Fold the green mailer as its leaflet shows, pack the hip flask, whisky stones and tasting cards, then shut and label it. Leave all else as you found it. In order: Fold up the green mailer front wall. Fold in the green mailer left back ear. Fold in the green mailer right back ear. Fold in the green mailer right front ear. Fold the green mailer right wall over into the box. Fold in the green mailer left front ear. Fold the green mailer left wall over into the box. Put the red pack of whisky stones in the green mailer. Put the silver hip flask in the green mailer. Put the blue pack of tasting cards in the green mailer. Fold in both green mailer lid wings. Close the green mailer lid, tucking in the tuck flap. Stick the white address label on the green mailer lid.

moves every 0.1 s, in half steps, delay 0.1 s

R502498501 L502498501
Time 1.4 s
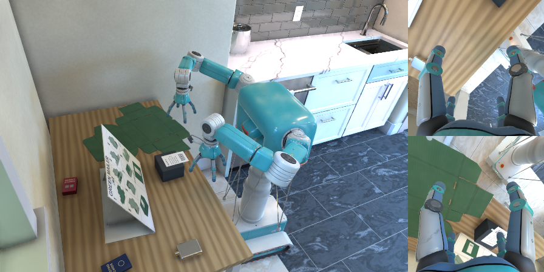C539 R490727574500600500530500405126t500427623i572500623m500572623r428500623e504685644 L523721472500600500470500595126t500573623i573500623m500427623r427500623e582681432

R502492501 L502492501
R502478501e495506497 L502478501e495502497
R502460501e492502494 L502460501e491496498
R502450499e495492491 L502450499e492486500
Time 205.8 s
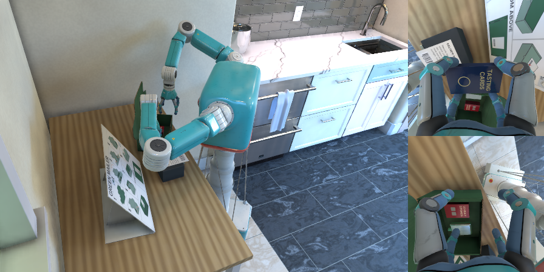C539 R472741606500600500568500427100t500443623i557500623m500557623r443500624e491653668 L460731522500600500438500421083t500549623i547500623m500453623r455500623e471688451

L514526600500510500500m502517498
L509526602500510500500m502517498
L498528601500508500500m502517498e446528601
L490530601502508499500m502517498e456504598
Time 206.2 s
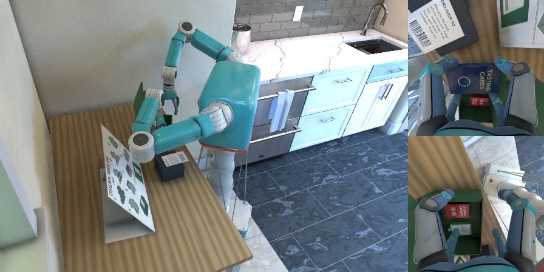C539 R472741606500600500568500427100t500443623i557500623m500557623r443500624e491653667 L461737544500600499433500426083t500549623i547500623m500453623r455500623e456696473

L477530598502510501500m502517498e465498594
L469532592501510502500m502517498e474512589
L471542579500508500500m502517498
L477548563502506499500m502517498
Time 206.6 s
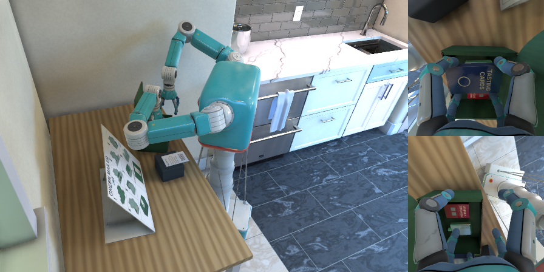C539 R472741606500600500568500427100t500443623i557500623m500557623r443500624e491654667 L456744562500600500429500430083t500549623i547500623m500453623r455500623e451697488

L487532533m502517498
L496510509m502517498
Lm502517498
Lm502517498
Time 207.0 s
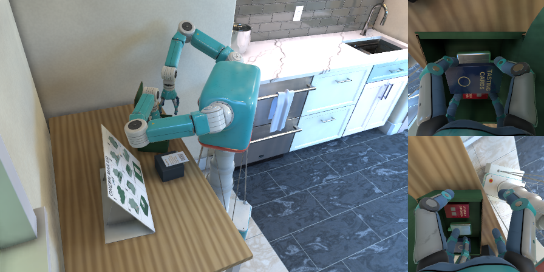C539 R472741606500600500568500427100t500443623i557500623m500557623r443500624e491653667 L453750568500600500427500431083t500549623i547500623m500453623r455500623e450701496

L502496499m502517498
Lm502517498
Lm502517498
Lm502517498
L502496499m502517498
Lm502517498
Lm502517498
Lm502517498
L504512499m502517498
L506536498498500501500m502517498
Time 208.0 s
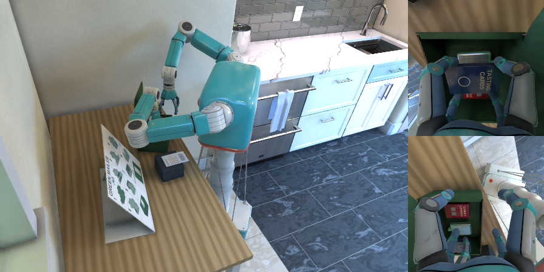C539 R472741606500600500568500427100t500443623i557500623m500557623r443500624e491653668 L454750568500600500427500431083t500549623i547500623m500453623r455500623e450701496

L508552500m503517498
L506552500m503517498
L506542500m503517498
L504528499m503517498
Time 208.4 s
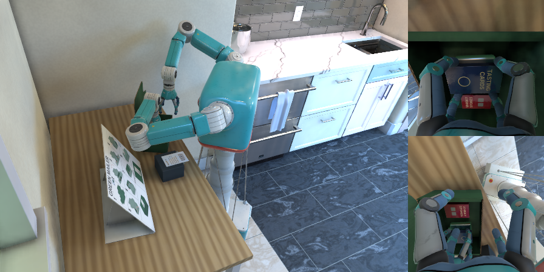C539 R472741606500600500568500427100t500443623i557500623m500557623r443500624e491653667 L455761568500600499427499431083t500549623i547500623m500453623r455500623e452708496

L502516499m503517498
Lm503517498
Lm503517498
Lm503517498
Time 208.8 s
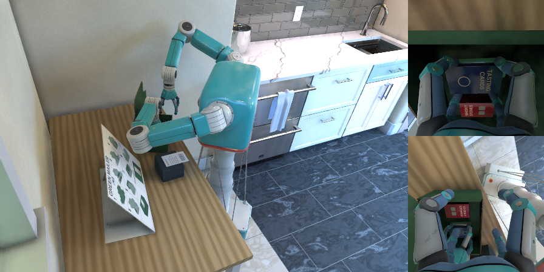C539 R472741606500600500568500427100t500443623i557500623m500557623r443500624e491653667 L455764568500600500427499431083t500549623i547500623m500453623r455500623e452709496

Lm503517498
Lt500494500i491500500m501509500r509500500
Lt500501500i500500501m500500501r501500500
Lt500502500i501500500m500499500r499500500
Lt500503500i502500500m500498500r497500500
Lt500503500i503500500m500497500r497500500
Lt500507500i508500500m500492500r490500500
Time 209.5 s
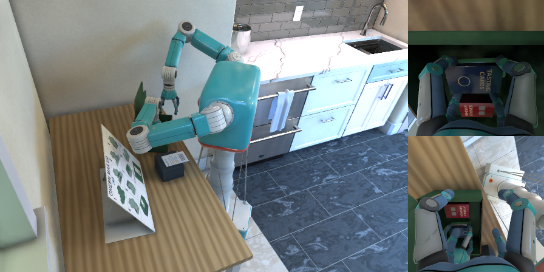C539 R472741606500600500568500427100t500443623i557500623m500557623r443500624e491653667 L455765568500600500427499431089t500553623i550500624m500450623r451500623e452709496

Li508500500m500491500
Lt500502500i505500500
Lm500498500r498500500
hold
Li500500499m500501500
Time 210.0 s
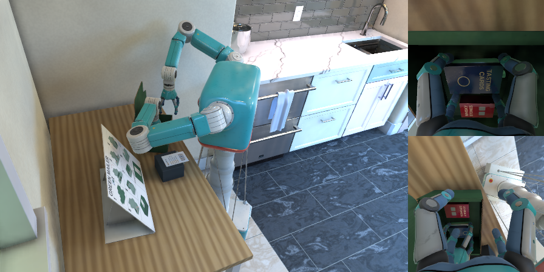C539 R472741606500600500568500427100t500443623i557500623m500557623r443500624e491653667 L455765568500600499427499431101t500557623i557500624m500442623r443500623e452709496

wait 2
L502460499
L500424500
L500408500
L502416499
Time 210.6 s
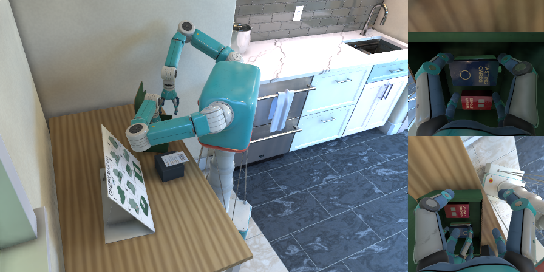C539 R472741606500600500568500427100t500443623i557500623m500557623r443500624e491653667 L455755568500600500427499431100t500557623i557500623m500443623r443500623e450703496

L502446499
L502480499
hold
hold
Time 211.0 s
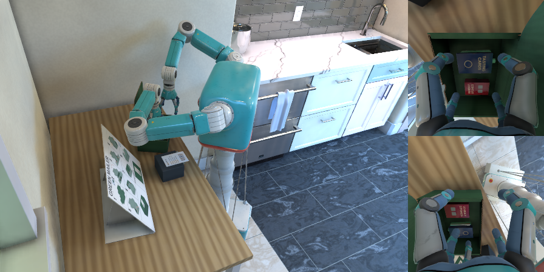C539 R472741606500600500568500427100t500443623i557500623m500557623r443500624e491654667 L455746568500600500427500431100t500557623i557500623m500443623r443500623e450699496

B499500500
B491500503
B477500508
B463500513
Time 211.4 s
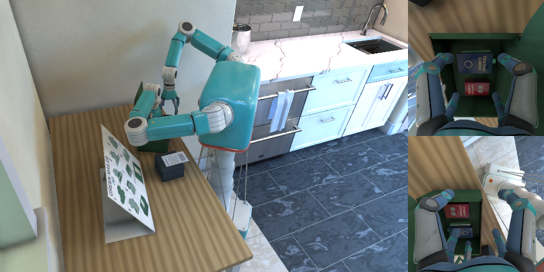C539 R474742606500600500568500427100t500443623i557500623m500557623r443500624e495653666 L457746567500600499428500431100t500557623i557500623m500443623r443500623e455699495

B452500517
B446500521
B445500523
B452501521
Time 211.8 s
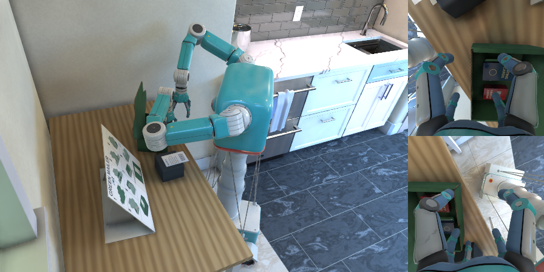C539 R494741598500600500571500430100t500443623i557500623m500557623r443500624e512653659 L478746559500600500430500428100t500557623i557500623m500443623r443500623e479699487

L500498500 B462501520
B477502517
hold
hold
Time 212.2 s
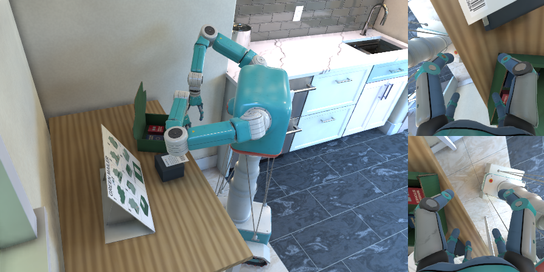C539 R507741593499600500573501432100t500443623i557500623m500557623r443500624e520653656 L492745554500600500433499426100t500557623i557500623m500443623r443500623e492699482

hold
hold
hold
hold
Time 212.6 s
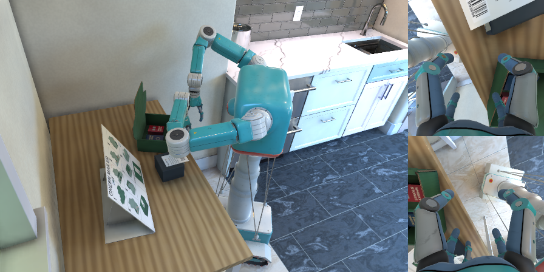C539 R507741593500600500574500433100t500443623i557500623m500557623r443500624e520653655 L492745553500600500434500425100t500557623i557500623m500443623r443500623e493699481

hold
hold
hold
R482482501499502504500t500505500i497500500m500497500r502500500 L491492490499516504500t500497500i496500500m500503500r503500500 B500500500
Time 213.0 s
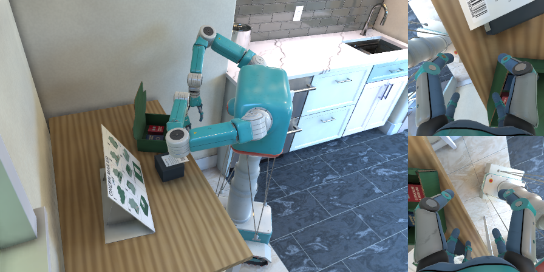C539 R506741593500600500574500433100t500443623i557500623m500557623r443500624e519653655 L492746553500600500434500425100t500557623i557500623m500443623r443500623e493699481

R459466503500502508500t500513500i489500500m500489500r510500500 L477486479496532509500t500489500i487500500m500511500r512500500
R451458502501502510500i488500500m500488500r511500500 L472482475496538514500t500489500i487500500m500512500r512500500
R452458501501502510500i488500500m500488500r511500500 L474482474496540514500t500491500i487500500m500512500r512500500
R453458503499502511500t500503500i488500500m500488500r511500500 L474484476497540511500t500495500i488500500m500512500r512500500
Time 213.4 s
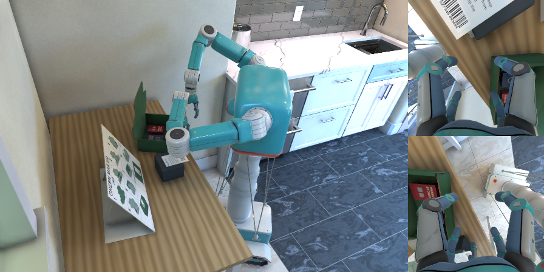C539 R499736593495600500573504432082t500453623i549500623m500549623r450500624e520652656 L487744550494600498421494439084t500548623i548500623m500451623r452500623e493696479

R453460503499502511500t500502500i488500500m500488500r511500500e508484500 L472484477497540511500t500497500i488500500m500512500r512500500
R453460503499502511500t500504500i488500500m500488500r512500500e507482496 L472484477496538514500t500496500i488500500m500512500r512500500
R453460503501502510500t500510500i488500500m500488500r513500500 L474482476496538514500t500490500i489500500m500512500r512500500
R451458504501504510500t500512500i488500500m500488500r513500500 L474482474497538511500t500488500i495500500m500506500r505500500
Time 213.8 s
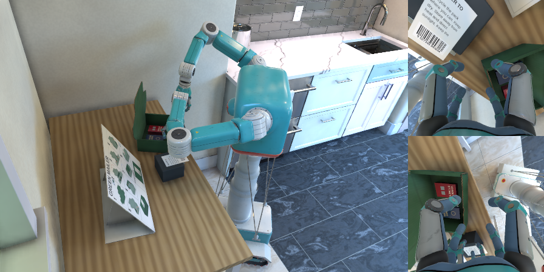C539 R487726594487599500571509430062t500458623i534500623m500534623r464500624e522648656 L480740544482598499407483468063t500542623i533500623m500466623r467500623e494691472

R453460503499504511500t500512500i489500500m500492500r512500500 L474484474497538511500t500488500i496500500m500506500r505500500
R452460501499502511500t500512500i494500500m500494500r507500500 L474484474497540511500t500496499i494500499m500507498r507500498
R452460501501502510500t500504499i495500498m500495498r506500498 L474484476498540513500t500489496i480500493m500521492r521500492
R453458503501502510500t500512496i482500492m500481492r519500492 L474484476498540513500t500497499i497500499m500504499r504500499
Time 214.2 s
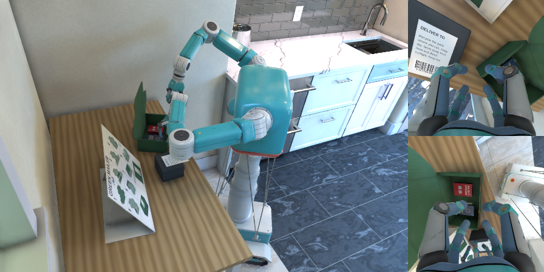C539 R477719595481598500569514429040t500472623i524500623m500525623r476500624e522647655 L475737539475597502403475493044t500530623i527500623m500473623r473500623e496689466

R452460501499502511500t500503499i499500499m500499499r502500499 L474484476495538512500t500489497i490500496m500511496r510500496
R452460501499502511500t500509497i489500496m500490496r511500495e502490485 L472482475495538512500t500502502i509500504m500490504r490500504
R454458501501502510500t500498502i508500504m500507504r492500503 L472482475498538513500i508500503
R456458498500502508500t500502500i497500500m500497500r502500500 L472484475498540513500
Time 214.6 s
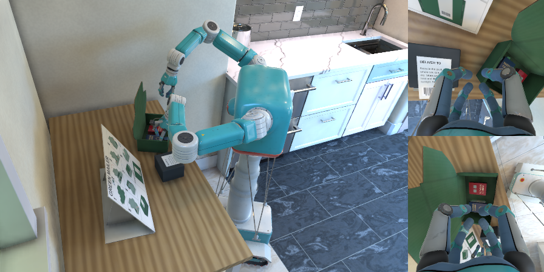C539 R466711596474596500567519428023t500479621i515500620m500516620r485500620e522646653 L468734534467594507408467521025t500522621i518500620m500483620r483500620e500686459

R455458496500502506500t500497502i508500503m500507503r492500503 L471484477497540511500
R453458497500502506500r495500502 L462482478495538512500
R455456494 L455482480497538511500
R456456492501500504500 L446482485497534511500
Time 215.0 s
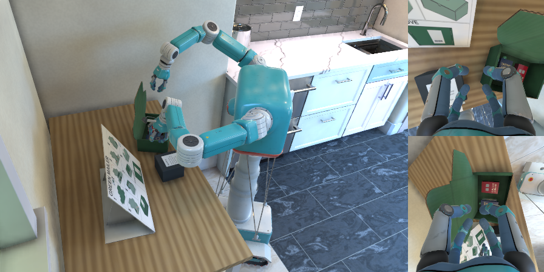C539 R455702595468595501564522427028t500479623i520500623m500520622r480500622e521646646 L460730529462591516424459550040t500527623i526500623m500474623r474500623e505684452

R456456492 L439482491496528509500
R454456493499500504500 L434484501498518507500
R454460493 L432488509
R453482495 L433490513501502502500
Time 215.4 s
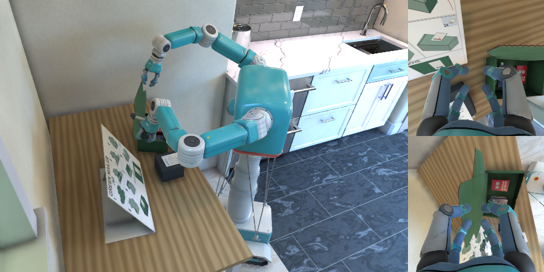C539 R444692594466594501564524427030t500478623i522500623m500521623r479500623e519648637 L446728528460589521436456563040t500527623i526500623m500473623r474500623e503684455

R453504497 L439490513
R470508498 L463492509
R490502501501500502500
hold
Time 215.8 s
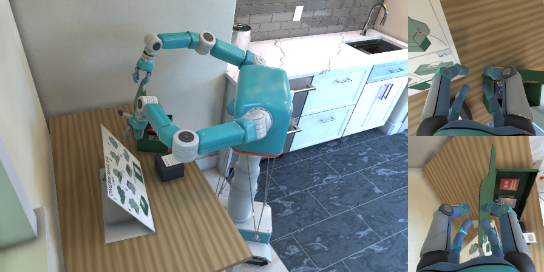C539 R437693593467594501564524427030t500478623i522500623m500521623r479500623e517653629 L435727530460589522436456563040t500527623i526500623m500473623r474500623e500684460

L504496499
hold
hold
R504496499
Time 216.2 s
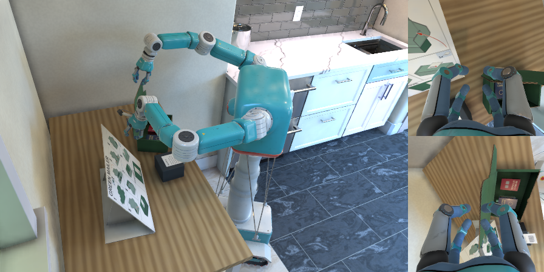C539 R436693593466594502564524427030t500478623i522500623m500521623r479500623e517653629 L435726530459589521436456563040t500527623i526500623m500473623r474500623e500684460

L502498499
hold
hold
hold
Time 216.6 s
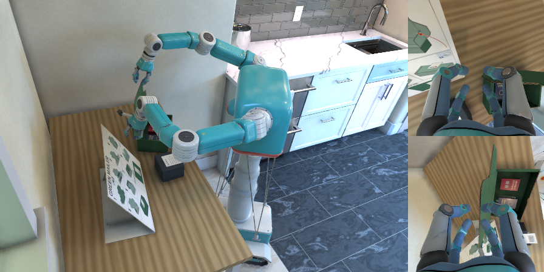C539 R437693593466594502564524427030t500478623i522500623m500521623r479500623e517653629 L435727530459589521436456563040t500527623i526500623m500473623r474500623e500684460

L502496499
R502508501
R503528503e498502513
R502542506
R502544506
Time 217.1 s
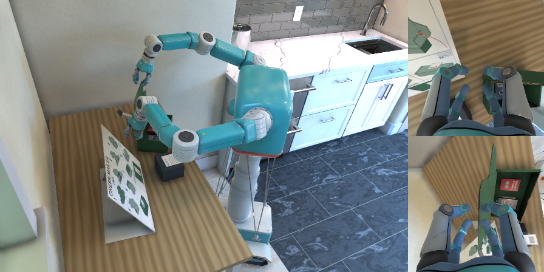C539 R437696594466594502564524427030t500478623i522500623m500521623r479500623e516653631 L435727530459589521436456563040t500527623i526500623m500473623r474500623e500684460

R503534503
R502516501
hold
hold
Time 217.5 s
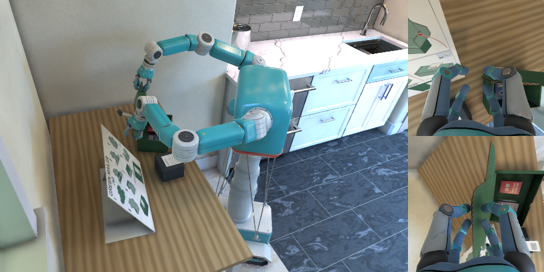C539 R437703595466594502564525427030t500478623i522500623m500521623r479500623e516655634 L435726530459589521436456563040t500527623i526500623m500473623r474500623e500684460

hold
hold
hold
R504494499
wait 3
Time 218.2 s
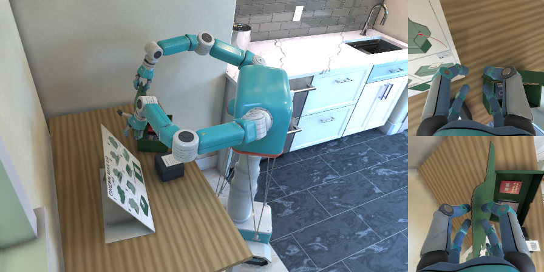C539 R437703594466594501564524427030t500478623i522500623m500521623r479500623e516655634 L435726530459589521436456563040t500527623i526500623m500473623r474500623e500684460

R506498500499500502500t500504500i496500500m500496500r504500500
R511498501499500504500
R513496500t500504500i495500500m500496500r505500500
R515498500501500504500t500504500i495500500m500495500r505500500
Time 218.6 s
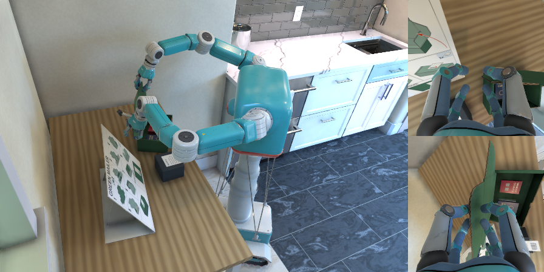C539 R438703594464593501564525427024t500481623i519500623m500519623r482500623e516654636 L435726530459589521436456563040t500527623i526500623m500473623r474500623e500684460

R514498498500500506500t500504500i495500500r505500500
R513498500t500504500i495500500m500495500r505500500
R515498500501500504500t500504500i495500500m500495500r505500500
R516500499502500506500t500504500i495500500m500495500r506500500
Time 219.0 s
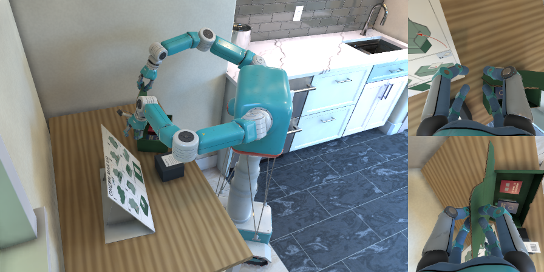C539 R440703594461592501563527427015t500486623i514500623m500514623r486500623e517651640 L435726530459589521436456563040t500527623i526500623m500473623r474500623e500684460

R518500499501500510500t500505500i495500500m500495500r506500500
R523500500500500513500t500505500i495500500m500495500
R525502499500500513500t500501499i498500499m500498499r503500498e514476521
R525504499501500512500t500506496i490500494m500490494r512500493e515476516
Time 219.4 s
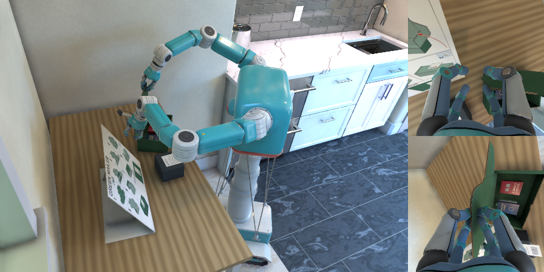C539 R444704594454589501560532427008t500489624i510500624m500510624r490500625e520647645 L435726530459589521436456563040t500527623i526500623m500473623r474500623e500684460

R525504499501500512500t500512492i482500488m500483488r520500487e513480515
R525506501500500515500t500515491i478500485m500478485r524500484e513480517
R530512502500502523500m500479486
R534520501501502531500
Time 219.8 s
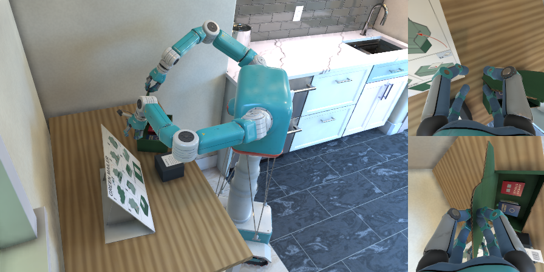C539 R449705594445583502557539427004t500491622i509500623m500509622r491500623e523642648 L435726530459589522436456563040t500527623i526500623m500473623r473500623e500684460

R534526501502500535500
R530532502502500537500
R522538504502500537500
R514540504502500537500
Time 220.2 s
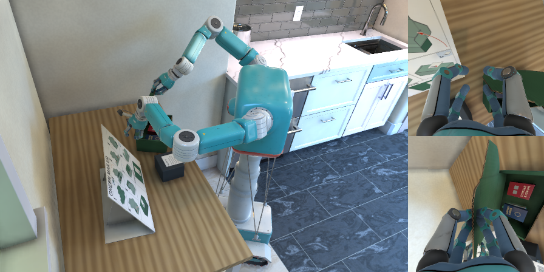C539 R456708593425566503544553428003t500491622i508500622m500507622r492500623e525639649 L435726529459589521436456563040t500527623i526500623m500473623r472500623e500684460

R507540504502502537500
R504540505500502537500 Lr502500499
R499544504502502535500
R495544504502500535500e468556470
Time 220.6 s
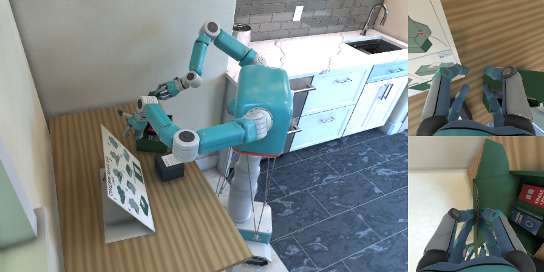C539 R457713593411545503529563428002t500492621i507500622m500508622r491500623e521645647 L435726529459589521436456563040t500527623i526500623m500473623r473500623e500684460

R491544505502500535500
R490544503504502534500t500510494 Lr499500500
R487544504503502532500
R485540504503502530500t500511493m500478485
